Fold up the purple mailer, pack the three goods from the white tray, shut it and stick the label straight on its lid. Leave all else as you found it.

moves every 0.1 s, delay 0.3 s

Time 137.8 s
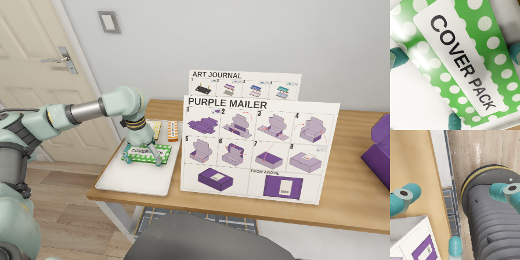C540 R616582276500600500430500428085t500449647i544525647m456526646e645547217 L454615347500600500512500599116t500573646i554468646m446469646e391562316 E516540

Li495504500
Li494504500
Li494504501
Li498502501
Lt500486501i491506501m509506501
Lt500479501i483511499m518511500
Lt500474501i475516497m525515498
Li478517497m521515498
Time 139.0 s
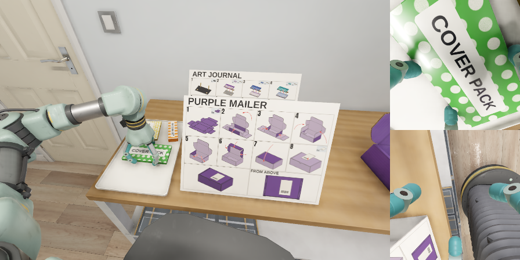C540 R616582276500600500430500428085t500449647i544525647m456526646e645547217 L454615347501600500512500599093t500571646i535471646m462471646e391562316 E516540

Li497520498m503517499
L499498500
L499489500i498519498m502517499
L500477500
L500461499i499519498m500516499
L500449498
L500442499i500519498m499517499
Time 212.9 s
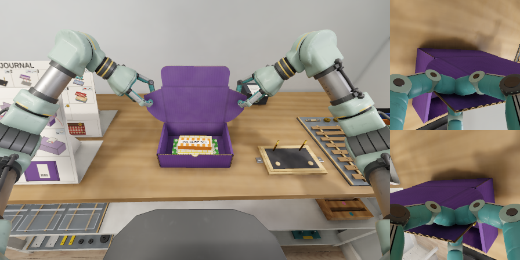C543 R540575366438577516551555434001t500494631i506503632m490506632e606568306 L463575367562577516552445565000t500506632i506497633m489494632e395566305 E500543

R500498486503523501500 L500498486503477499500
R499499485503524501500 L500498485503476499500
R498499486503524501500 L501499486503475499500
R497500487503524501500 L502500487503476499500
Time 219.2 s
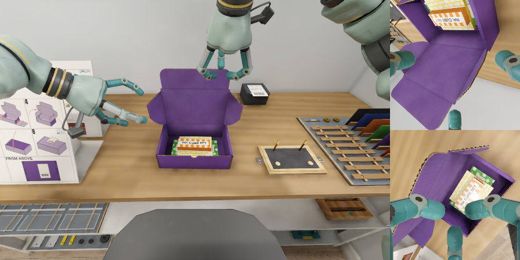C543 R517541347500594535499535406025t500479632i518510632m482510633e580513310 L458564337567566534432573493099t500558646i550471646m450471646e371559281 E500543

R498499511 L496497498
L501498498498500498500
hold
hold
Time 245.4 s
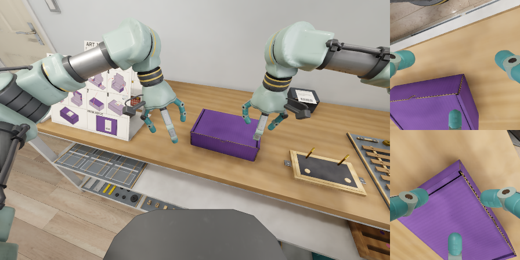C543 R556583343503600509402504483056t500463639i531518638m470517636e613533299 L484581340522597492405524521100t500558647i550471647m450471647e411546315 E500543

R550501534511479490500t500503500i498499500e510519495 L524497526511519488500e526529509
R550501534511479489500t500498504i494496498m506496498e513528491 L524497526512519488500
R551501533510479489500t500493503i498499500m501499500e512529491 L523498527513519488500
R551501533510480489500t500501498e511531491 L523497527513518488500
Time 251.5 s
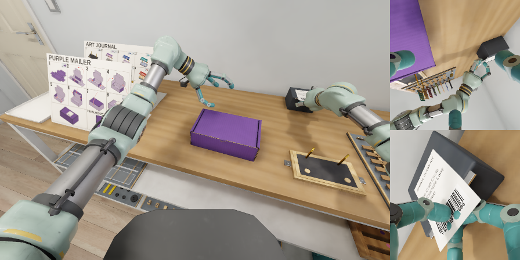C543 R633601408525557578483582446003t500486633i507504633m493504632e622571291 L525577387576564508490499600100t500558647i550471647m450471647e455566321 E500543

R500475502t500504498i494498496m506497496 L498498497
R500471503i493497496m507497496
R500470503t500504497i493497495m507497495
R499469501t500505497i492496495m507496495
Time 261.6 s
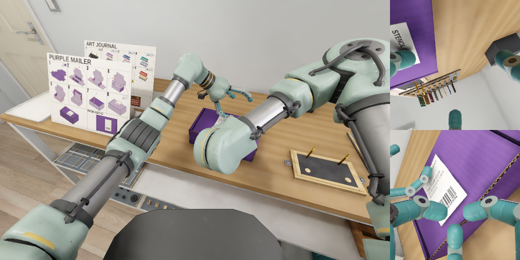C543 R529592337527560576479580444020t500482632i516509632m485509632e571527318 L542586380576564508490498600099t500558647i550472647m450471647e464575319 E500543

R508533499
R508522507 L497504494
R507510513e526528501 L495504487
R505502512 L492504481i515495498
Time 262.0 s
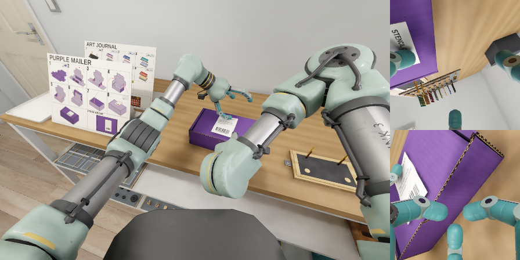C543 R531603332527561574479579443020t500482632i516509632m485509632e568531319 L542587380576564509490498600099t500558647i550472647m450471647e464575319 E500543

L491503478i516493498
L491503478i516492498
Rt500498502 L491503479
Rt500497502 L492504479i515492498
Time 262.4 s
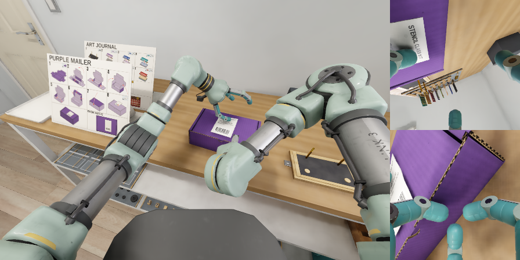C543 R534607336527561574479579443018t500484631i516509632m485509632e574541320 L541587375576564509490498599099t500558647i550474646m450471647e460581318 E500543

Rt500497503 L492504478i514491498
Rt500496503 L492504478
L491503478i515490498e490516495
Rt500496503 L492503479e490514495
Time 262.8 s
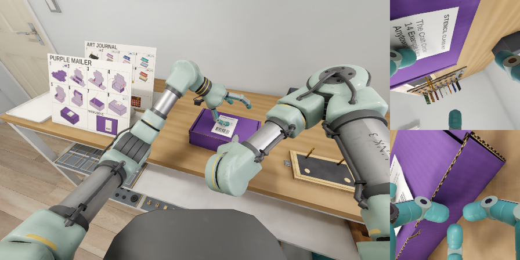C543 R534607336527561574479579443018t500484631i516509632m485509632e574541320 L538587368576564509490498599099t500558647i550473647m450471647e455586317 E500543

L492502479e489513495
Rt500496503 L494503484
Rt500495503
L499503496i512493498
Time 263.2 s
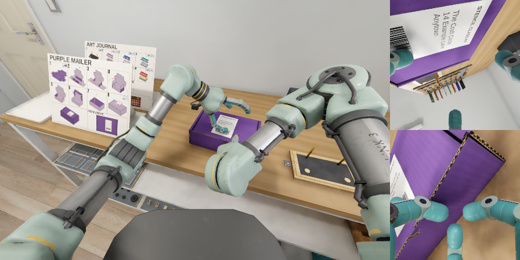C543 R534607336527561574479579443019t500483632i516509632m485509632e574541320 L536587362576564509490498599101t500558647i552470647m450471647e452590316 E500543

Rt500495503 Li512493498
Rt500495504
Rt500493504i502500501m498501501 L499502498t500501500m499499500
R501491496496500501500t500483504i509505501m491505501 L496495495
R501480489490500503500t500475505i516509506m484509506 L491485490t500501500
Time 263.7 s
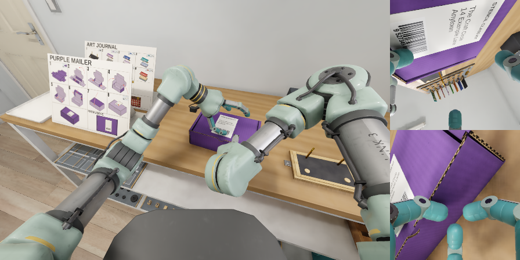C543 R534607336527561574479579443019t500483632i516509632m485509632e574541320 L535587359576564509490498600101t500558647i552471647m450471647e449592315 E500543

R505471484484500506500t500469510i516509511m484509511 L485475489500500501500i510495498
R510468481480500508500t500477509m488507509 L480470490501500502500i501500499
R517470482480500508500t500496506i508505507m491505507 L476471495502499505500i492505501
R522473485482499507500t500504503 L474474501502499507500i490506502
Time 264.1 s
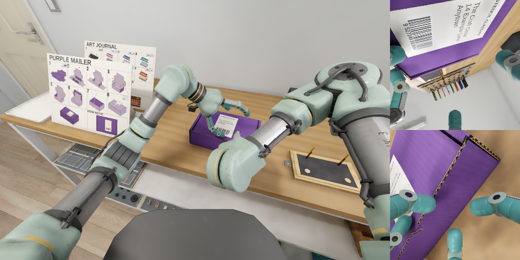C543 R534604334526567570477575437049t500463637i526515636m474515636e576539319 L533585357576564509490498600109t500558647i561465646m449471647e448591315 E500543

R525477487486499505500t500508501e550502475 L472476505502498508500i492505502
R527478487489500504500t500505499e544503475 L471477507502498508500
R527478487490500503500t500503499e540499474 L470477507503499508500
R528478487491500503500e537498472 L470477507503499509500i499500500
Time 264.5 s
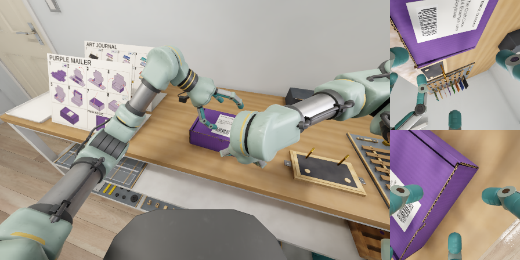C543 R540594328519583552472556422072t500453646i537521645m463521645e594534312 L524575356572569511489495599104t500559647i555469646m449470647e440582318 E500543

R527478487492500502500 L470478507503499509500
R528479487494500502500 L471478507503498509500
R527478487495501501500 L471478507502498508500
R527479488496501501500 L471478507503498508500
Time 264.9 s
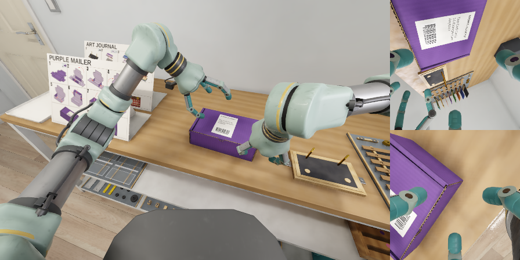C543 R551586322514590541470543415070t500457645i537522645m462521646e613533299 L512567359563576515488490599102t500559647i552470647m449470647e432568320 E500543

R520483490 L478483505502499507500
L487490502
hold
hold
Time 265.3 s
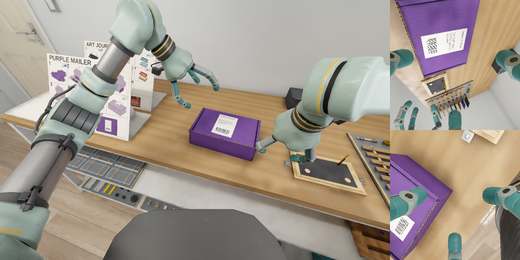C543 R560580319513592536468538413070t500457645i537522645m462521646e620531291 L503561362556581519487487598102t500559647i551470647m449470647e427560320 E500543

R499499500500500500500
hold
hold
hold
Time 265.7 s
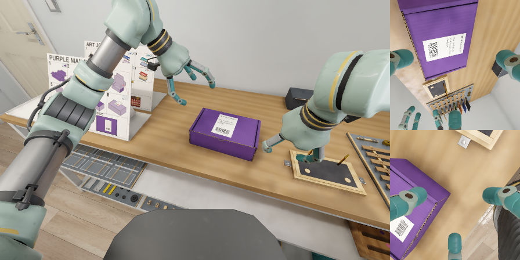C543 R562579318513593536468538413070t500457645i537522645m462521646e623530288 L501559363554582519487486598102t500559647i551470647m449470647e426556320 E500543

hold
hold
hold
hold
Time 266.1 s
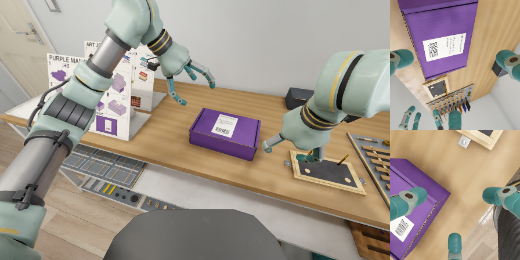C543 R562579318513593536468538413070t500457645i537522645m462521646e623531288 L501559362554582519487486598102t500559647i551470647m449470647e426556320 E500543

hold
hold
hold
hold
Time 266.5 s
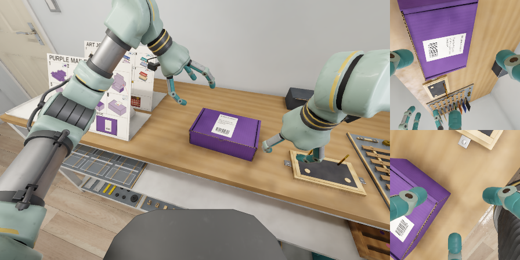C543 R562579318513593536468538413070t500457645i537522645m462521646e623531288 L501559362554582519487486598102t500559647i551470647m449470647e426556320 E500543

hold
hold
hold
hold
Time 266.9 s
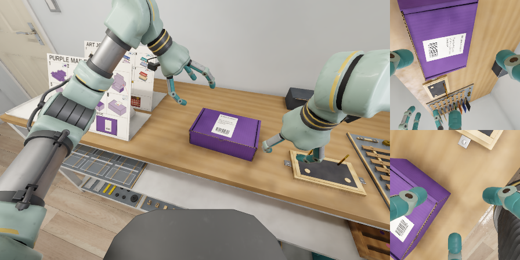C543 R562579318513593536468538413070t500457645i537522645m462521646e623531288 L501559362554582519487486598102t500559647i551470647m449470647e426556320 E500543

done
